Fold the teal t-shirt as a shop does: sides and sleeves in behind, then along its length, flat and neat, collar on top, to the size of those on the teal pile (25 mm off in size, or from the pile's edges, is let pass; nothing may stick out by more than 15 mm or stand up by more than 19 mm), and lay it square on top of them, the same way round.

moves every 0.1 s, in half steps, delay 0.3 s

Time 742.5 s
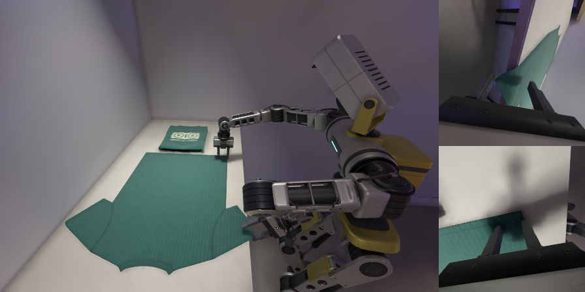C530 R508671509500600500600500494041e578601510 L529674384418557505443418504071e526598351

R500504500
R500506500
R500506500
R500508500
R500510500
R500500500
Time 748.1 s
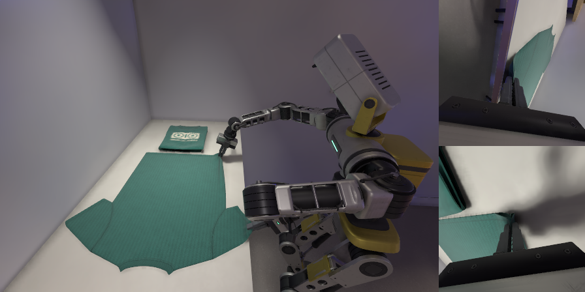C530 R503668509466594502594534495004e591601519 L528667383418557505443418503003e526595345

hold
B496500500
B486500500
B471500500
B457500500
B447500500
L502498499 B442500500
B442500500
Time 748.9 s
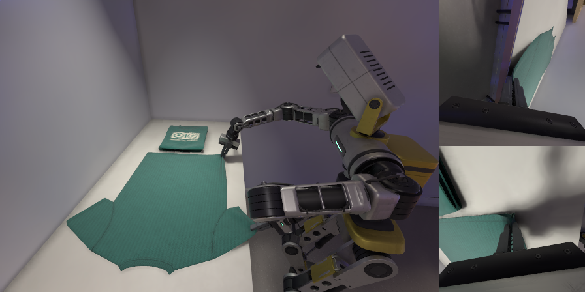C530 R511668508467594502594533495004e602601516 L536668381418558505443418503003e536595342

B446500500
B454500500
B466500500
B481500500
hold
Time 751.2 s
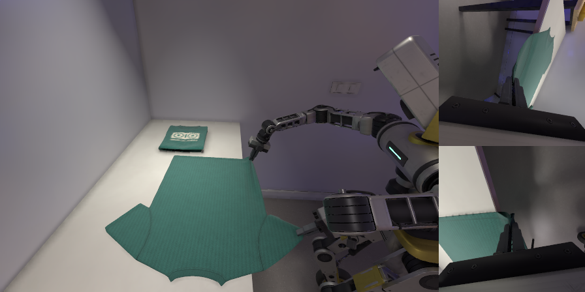C530 R546666499466594502594534495004e635600509 L571660373422562505438422504003e569587329

R492492502 L477456500499500488500
R492490500499500498500 L473454501499500488500
R492490500 L469454502500500485500
R490490501501500498500 L466452503500500484500
R490490501 L459454503500500484500
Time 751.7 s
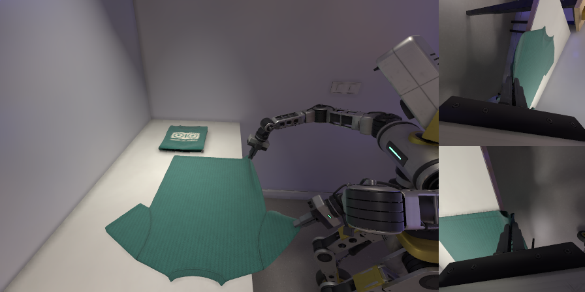C530 R545664499468595502594532494004e633600508 L565649374429570504430429505003e573572319

R488490501499500498500 L455456504500500485500
R488490503499500498500 L453458503500500485500
R488492501 L449462504500500484500
R486492502499500498500 L445466505500500484500
R486492502 L445468503498500484500
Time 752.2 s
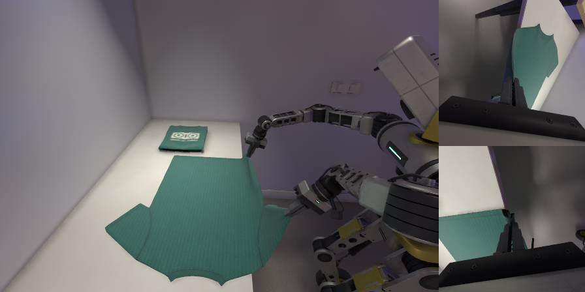C530 R542661500470595502595530494004e629599506 L554637374440580504420440505003e579562308

R485494500501500498500 L443470504498500484500
R486494502501500498500 L443474504500500484500e499492511
R485494500 L443480504500500484500
R486496502499500498500 L441484504500500484500
R486498502 L443488504498500486500
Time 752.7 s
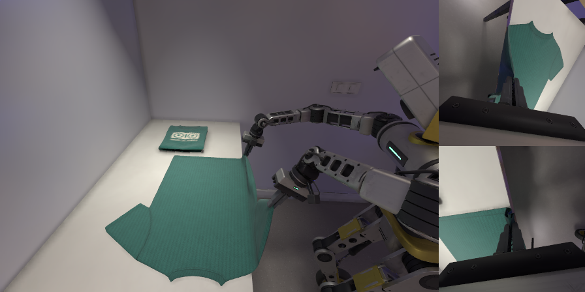C530 R538659500472596502596528494004e625598503 L538628376455589503411455505003e581559307

R486498502499500498500 L443492504498500486500
R488498501 L447496504498500486500
R488500501 L449500504501500487500
R488500501501500498500 L451504503501500487500
R487500499 L455506502499500488500
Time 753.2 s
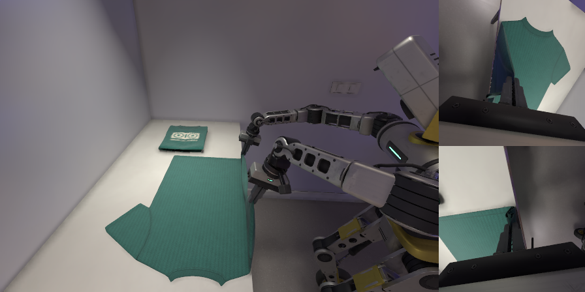C530 R534658501474596501596526494004e621598500 L523626377468595502405468506003e577562314

R490500501 L459506503499500490500e487512541
R492502502 L463508502500500492500
R492500502499500498500 L467508501498500492500
R492500500 L469508502498500494500
R492500500 L473508501500500494500
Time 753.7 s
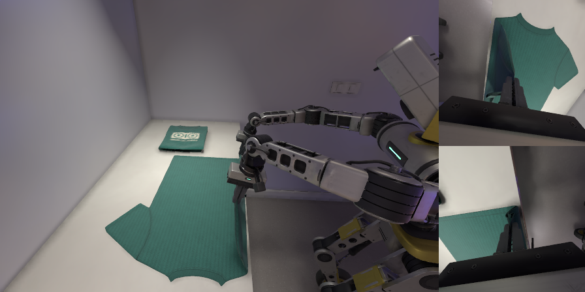C530 R532659501475597502597525494004e617598496 L512627378477597502403477506003e573566323

R494502502 L480506502501500496500
L490504501499500498500
hold
hold
hold
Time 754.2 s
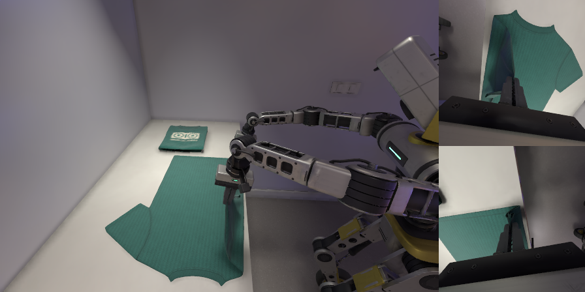C530 R530659501476597502597524494004e615598494 L506629378482598501402482506003e571571331

L500500500499500498500
hold
hold
hold
hold
hold
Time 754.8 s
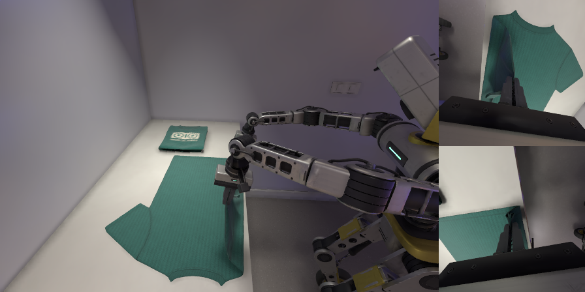C530 R530659501476597502597524494004e615598494 L506629378483598501402483506003e571571331

hold
R502500499 B501500500
L502500499
R504500499 L504500499 B502500500
R506500498 L506500498 B503500500
R508500498 L508500498 B504500500
R508500498 L508500500 B505500500
R510500497 L510498497 B505500500
R512500499 L512500497 B506500500
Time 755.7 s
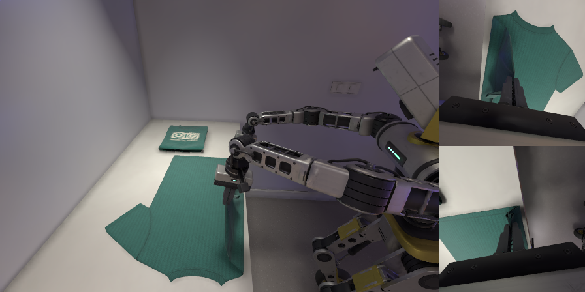C530 R530659501476597502597524494004e615598496 L506629378483598501402483506003e570570330

R515500496 L515500496 B507500500
R515500496 L516500498 B508500500
R515502496 L517500495 B509500500
R518500497 L519500495 B509500500
R520500497 L519500495 B510500500
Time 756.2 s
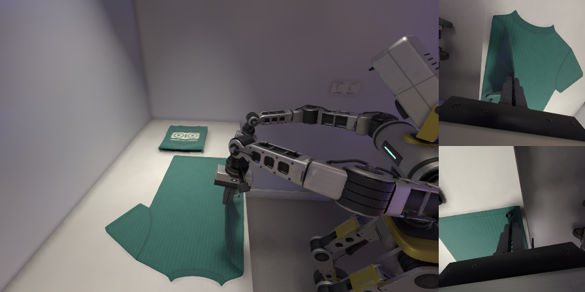C530 R530659501476597502597524494004e615598500 L506629378483598501402483506003e567569327

R522500496 L522500496e506488484 B511500500
R523500493 L524500495e508484483 B512500500
R526500495 L524500495e507490481 B512500500
R526500495 L525500493 B513500500
R525500493 L527500494 B514500500
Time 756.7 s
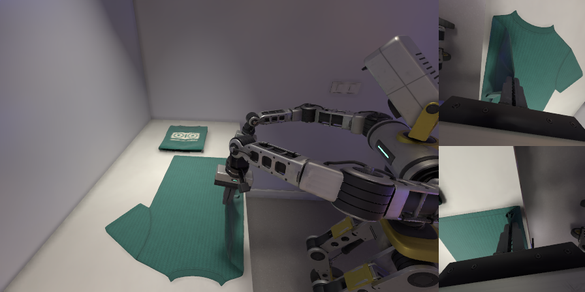C530 R530659501476597502597525494004e615598505 L506629378483598501402483506003e563567324

R527502492 L527500494 B514500500
R529502494 L527500494 B514500500
R530500496 L529500492 B515500500
R529498494 L531500491 B516500500
R531500491 L531500493 B516500500
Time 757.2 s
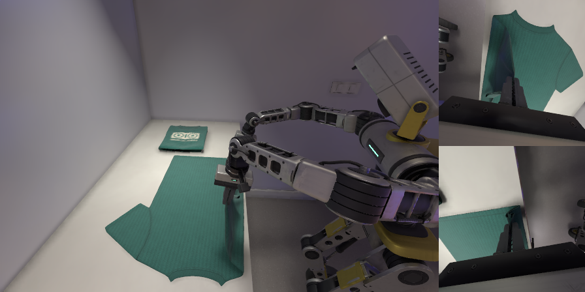C530 R530659501476597502597524494004e614597511 L506629378483598501402483506003e558565320

R533500491 L531500493 B516500500
R533500493 L533500493e512488482 B516500500
R531500493 L533500493 B517500500
R533500493 L533500493 B517500500
R533500493 L533500493 B517500500
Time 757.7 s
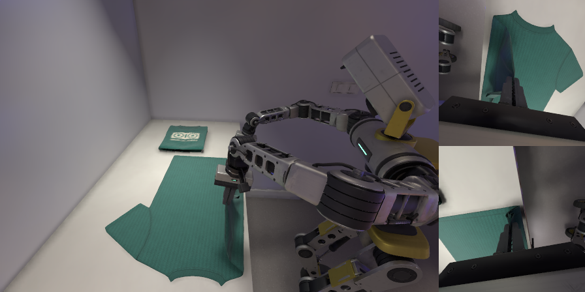C530 R530659501475597502597525494004e613597517 L506629378482598501402482506003e552563316

R535500492 L535500490 B517500500
R535500492 L535500490 B518500500
R533502493 L533500493 B518500500
R533502493 L533500493 B518500500
R535500492 L535500492 B517500500
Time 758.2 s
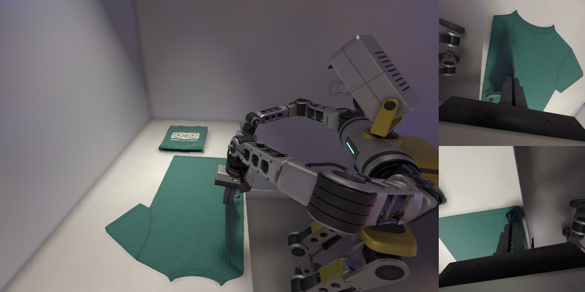C530 R530659501476597502597525494004e612596522 L507629378482598501402482506003e546562313

R535498492 L535500492 B517500500
R533500493 L533500493e511492487 B517500501
R533500491 L533500493e512490484 B518500501
R533500491 L533500493 B517500500
R533500493 L533500491 B517500499
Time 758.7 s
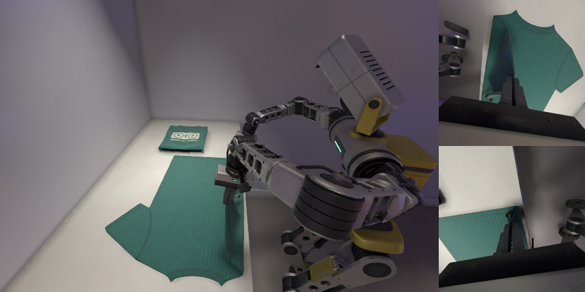C530 R530659501475597502597525494004e610595526 L507629378482598501402482506003e540561310

R533502493 L533500491 B516500500
R531500493 L531500493 B516500500
R529500494 L529500494 B516500500
R529500494 L529500494 B516500500
R529500494 L529500494 B515500500
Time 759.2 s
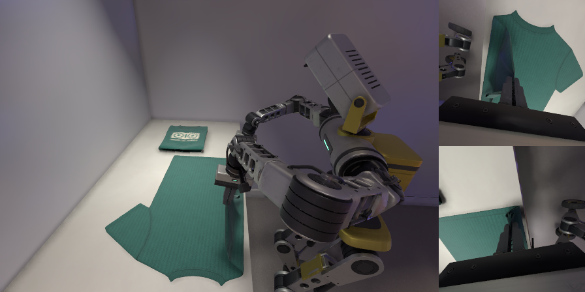C530 R530659501476597502597524494004e608594530 L507629378483598501402482506003e533561309

R527500492 L527500494 B514500500
R527500492 L527500494 B513500500
R526500495 L525500493 B513500500
R524500495 L525500493e509494493 B513500500
R523500493 L524500495 B512500500
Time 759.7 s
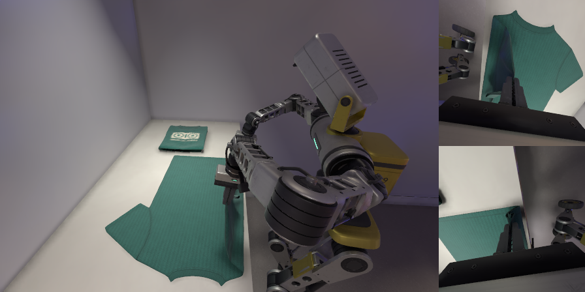C530 R530659501476597502597524494004e607593532 L506629378483598501402483506003e528561308

R521500494 L522500496 B511500500
R520500497 L521500494 B511500500
R520500497 L519500495 B510500500
R517500495 L516500498 B509500500
R517500495 L516498498 B508500500
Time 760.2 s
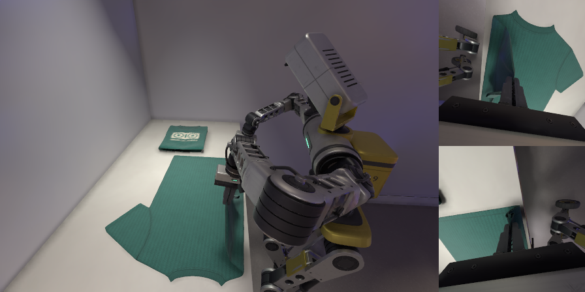C530 R530659501476597502597525494004e606592533 L506629378483598501402483506003e523560307

R516500498 L515498496 B507500500
R514500498 L513500496 B507500500
R510500499 L512500497 B506500500
R508500498 L510500497 B505500500
R508500498 L508500498 B504500500
